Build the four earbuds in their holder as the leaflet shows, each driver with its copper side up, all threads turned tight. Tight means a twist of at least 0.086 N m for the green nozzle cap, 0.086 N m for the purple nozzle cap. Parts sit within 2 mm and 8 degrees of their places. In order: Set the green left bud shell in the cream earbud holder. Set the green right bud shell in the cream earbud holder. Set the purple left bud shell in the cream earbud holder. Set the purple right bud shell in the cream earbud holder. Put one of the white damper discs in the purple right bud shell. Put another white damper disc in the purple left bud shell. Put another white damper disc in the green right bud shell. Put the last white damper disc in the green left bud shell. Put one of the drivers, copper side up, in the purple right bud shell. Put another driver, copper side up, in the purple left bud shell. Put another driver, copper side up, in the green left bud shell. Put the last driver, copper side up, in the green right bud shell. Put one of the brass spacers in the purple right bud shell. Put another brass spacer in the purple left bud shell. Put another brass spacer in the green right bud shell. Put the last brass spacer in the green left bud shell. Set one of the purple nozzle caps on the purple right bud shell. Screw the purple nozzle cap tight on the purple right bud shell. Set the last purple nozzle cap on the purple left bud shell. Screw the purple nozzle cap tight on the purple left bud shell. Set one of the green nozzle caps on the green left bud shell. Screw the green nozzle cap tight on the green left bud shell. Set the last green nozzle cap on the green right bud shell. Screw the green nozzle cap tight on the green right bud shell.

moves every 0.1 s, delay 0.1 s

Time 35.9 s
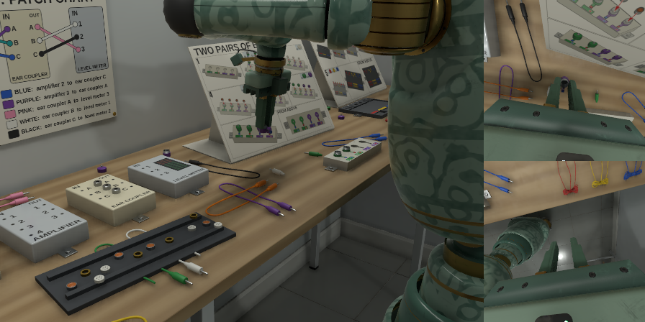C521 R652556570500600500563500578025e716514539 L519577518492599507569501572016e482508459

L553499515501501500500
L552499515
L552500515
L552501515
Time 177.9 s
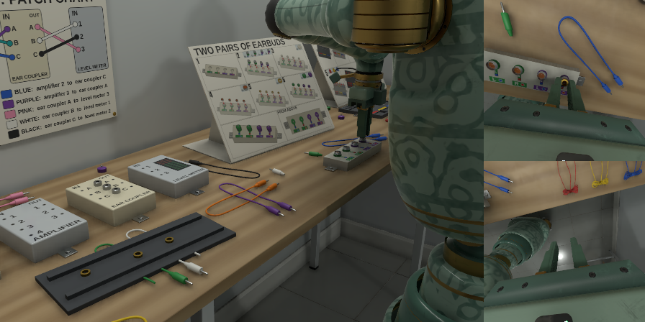C521 R652556570500600500563500578025e716514539 L579590539500600500563500578014e523514498

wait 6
L500500500503500504500
L500500500507500508500
L501500500508500510500e509493504
L500500500508500509500
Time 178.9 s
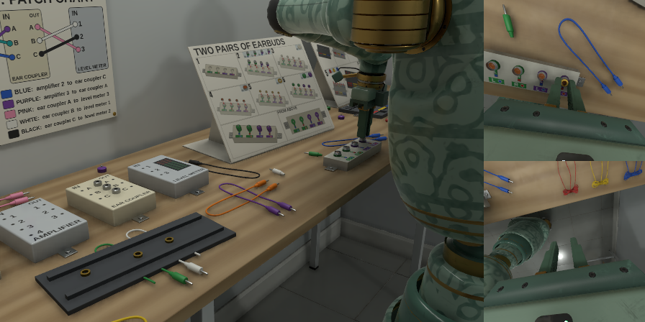C521 R652556570500600500563500578025e716514539 L578590539493600506563500578014e526511499

L500502500505500505500
L500502500
L500502499
hold
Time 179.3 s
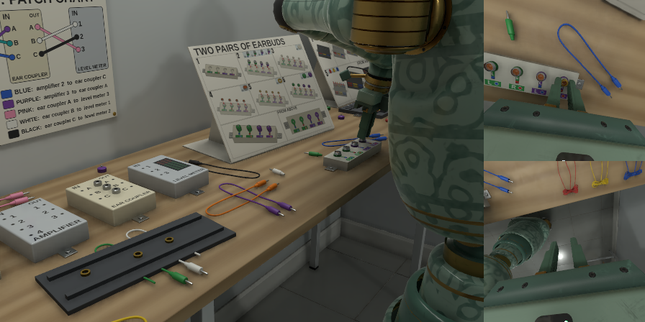C521 R652556570500600500563500578025e716514539 L579591539486598512563499578014e527511500

hold
hold
hold
L500500499500500500510
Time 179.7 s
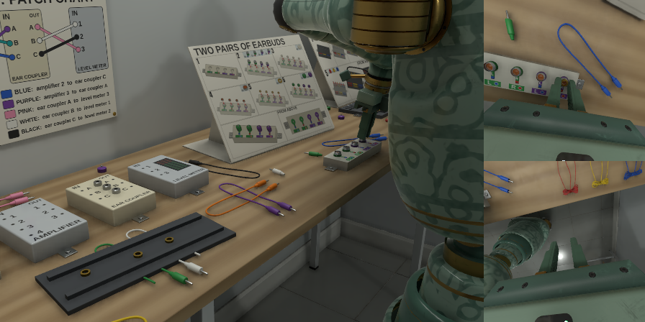C521 R652556570500600500563500578025e716514539 L579591539486598512563499578014e527511500

L500500500500500500505
L500500500
hold
hold
hold
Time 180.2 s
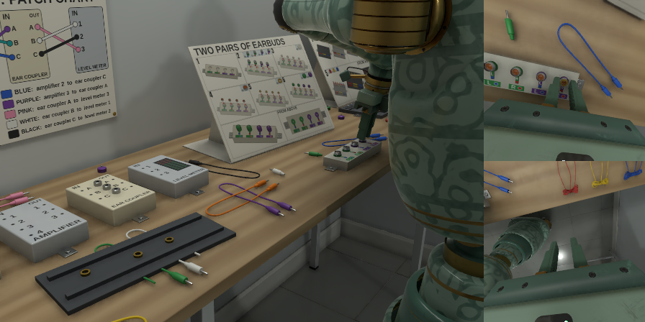C521 R652556570500600500563500578025e716514539 L579592539486598512563499578019e527511500

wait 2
L498487499500500500503
L494475496
L482473487499500499500
L470478479
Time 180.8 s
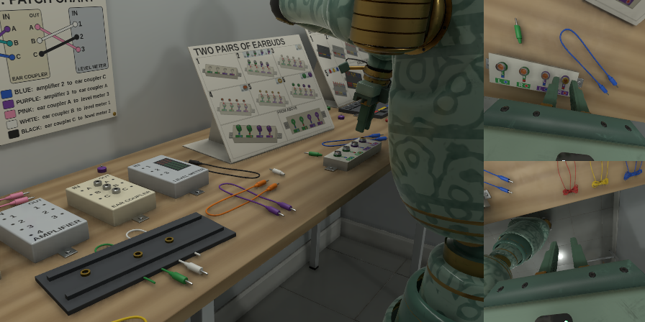C521 R652556570499600500563500578025e716514539 L576585538487598512563499577022e525507499

L461486473498500499500
L456493470
L454498468498499499500
L453500467e455501462
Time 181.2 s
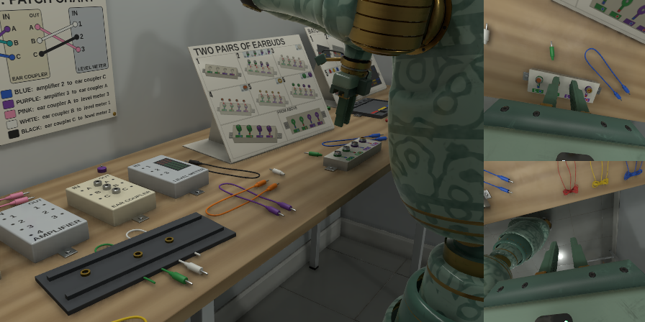C521 R652556570499600500563500578025e716514539 L559579527488599511563499577022e508500490

L454500466498500499500
L454501466498500499500
L456501465498500499500
L457500463498500499500
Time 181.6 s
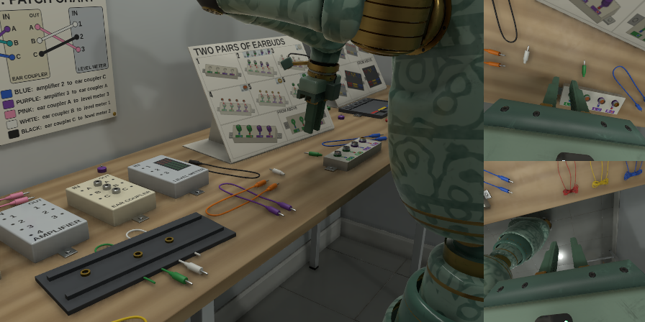C521 R652556570499600500563500578025e716515539 L539579513490599509563499578022e490500472

L458500461498500499500
L459501459498500499500
L461501458498500499500
L463500457497500499500
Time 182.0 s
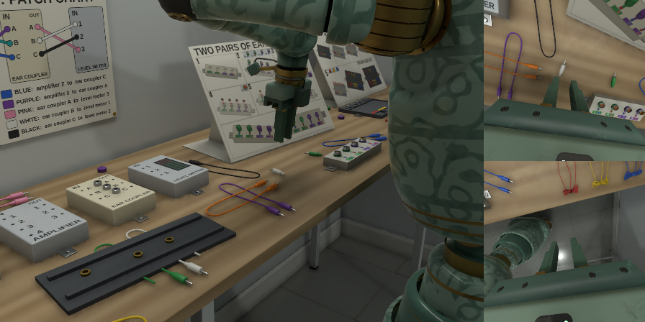C521 R652556570499600500563500578025e716515539 L521579496493599508563499577022e478501446

L464500456
L465501455498499499500
L467501453498499499500
L468501452498500499500
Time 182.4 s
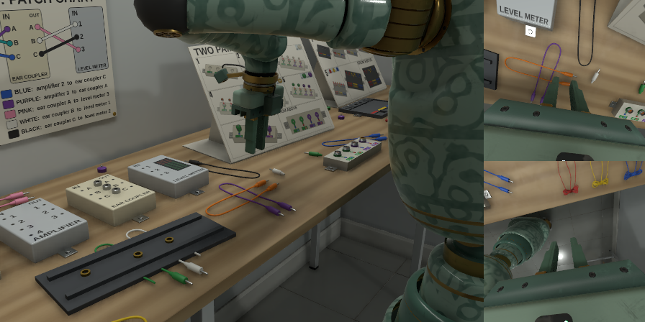C521 R652556570499600500563500578025e716515539 L503579475495600506563499578022e476506409

L469500452498500499500
L470500451498500499500
L471501451498500499500
L471501450497500499500
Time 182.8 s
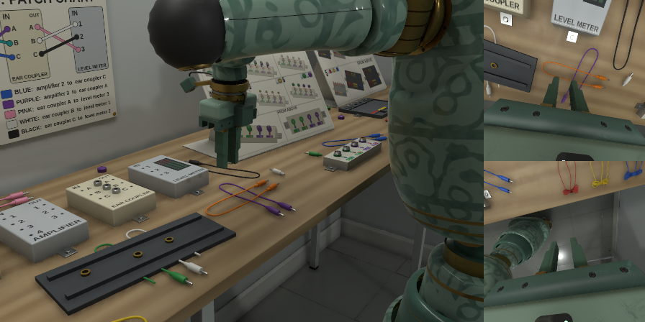C521 R652556570499600500563500578025e716515539 L491579457496600505563499578022e485511387

L471501450497500499500
L471502451498500499500e535513467
L471505451498500499500e532513473
L473510452498500499500e527512481
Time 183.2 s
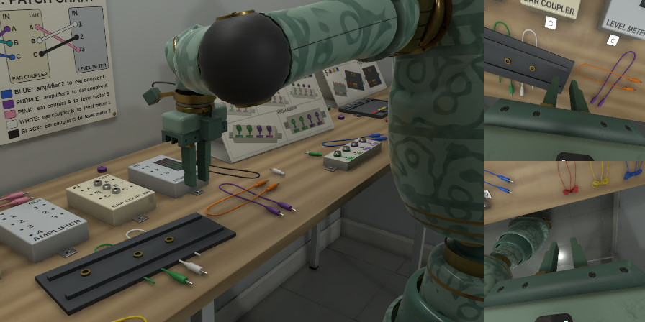C521 R652556570499600500563500578025e716514539 L478580437498600503563499578022e500517368

L478518461498500499500e519510488
L484524471498500499500e511509494
L491526483
L497524493
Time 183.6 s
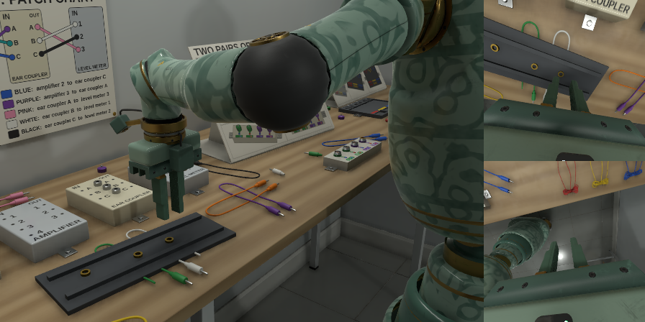C521 R652556570500600500563500578025e716514539 L469588422500600501563499577022e509521362

L499514498
hold
hold
hold
hold
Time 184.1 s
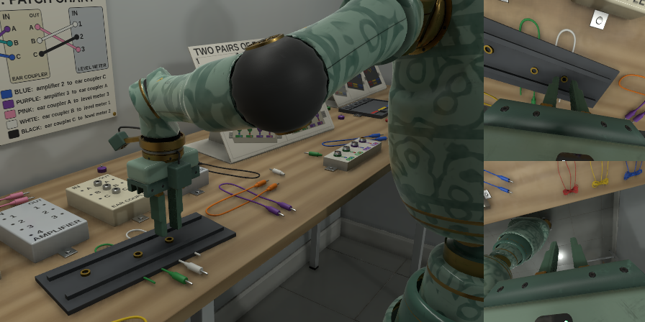C521 R652556570500600500563500578025e716514539 L469593421500600500563500578022e509522362

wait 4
L501505500500500500497
L501510500
L500509499
L500506499
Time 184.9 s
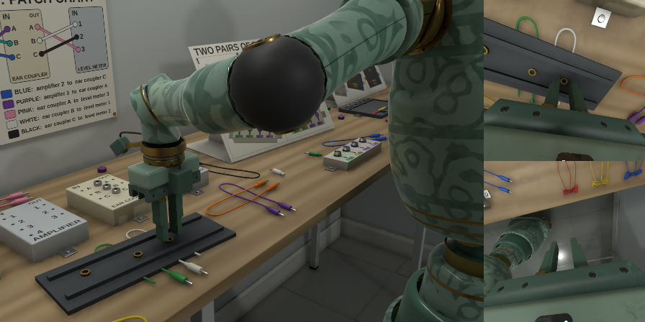C521 R652556570500600500563500578025e716514539 L469596421500600500563500577019e508522363

L500503500
hold
hold
L500500500500500500497
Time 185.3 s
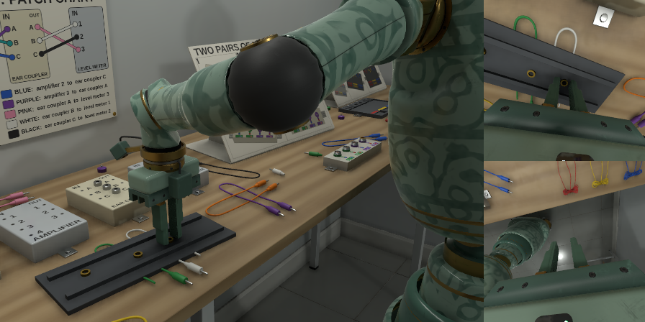C521 R652556570500600500563500578025e716514539 L469597421500600500563500578019e508522363

L500500500500500500496
hold
L500499500500500500497
hold
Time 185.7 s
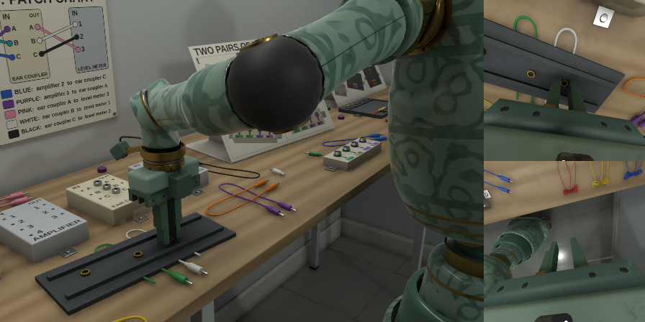C521 R652556570500600500563500578025e716514539 L469597422500600500563500578013e508522363

hold
hold
L500488499
L501475501
L505467508
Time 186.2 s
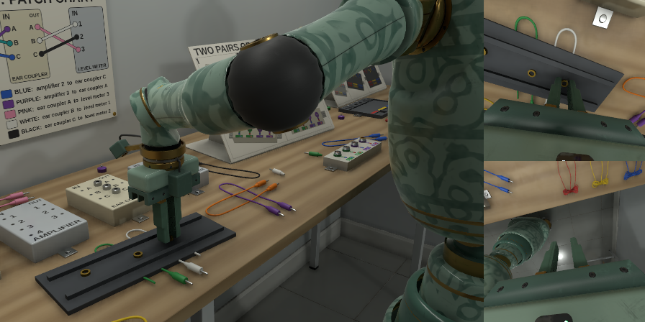C521 R651556570500600500563500578025e716514539 L469595422500600500563500577014e508522363

L509465517e494493503
L516473529e485493510
L522483540e476491517
L525491545e470489523
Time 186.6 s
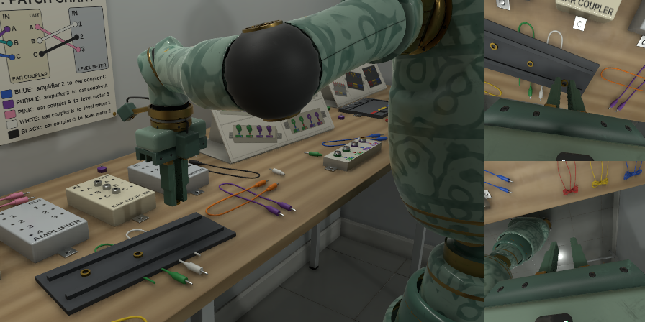C521 R652556570500600500563500578025e716514539 L473582429499600500563500578014e506518364

L527497545e468489529
L530500544
L532499543
L533499541
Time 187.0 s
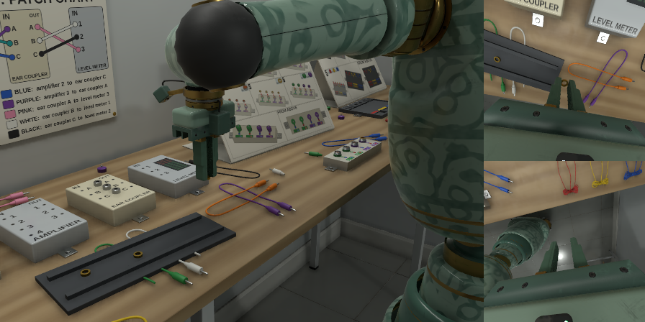C521 R652556570500600500563500578025e716514539 L485580448500600500563501578014e492513377

L534500540
L536500540501500500500
L537499540e478487561
L537499539
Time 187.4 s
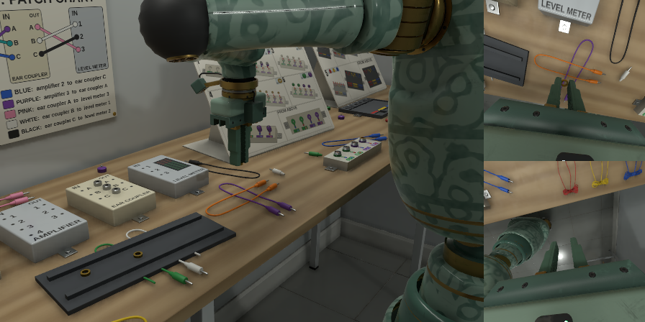C521 R651556570500600500563500578025e716514539 L503580467500600499563501578014e477507405

L537499538
L538500538
L538500538
L539499538
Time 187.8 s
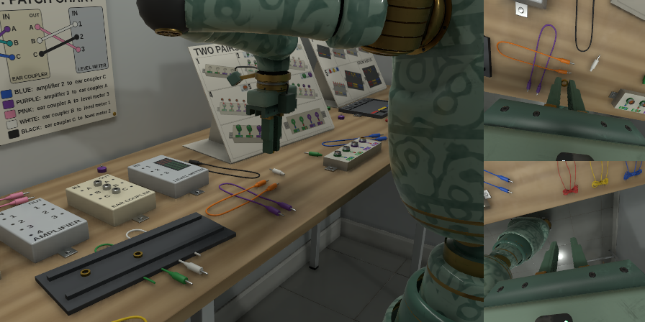C521 R652556570500600500563500578025e716514539 L519580483500600499563501578014e475504435

L539499537
L539500537
L539500537
L539499537
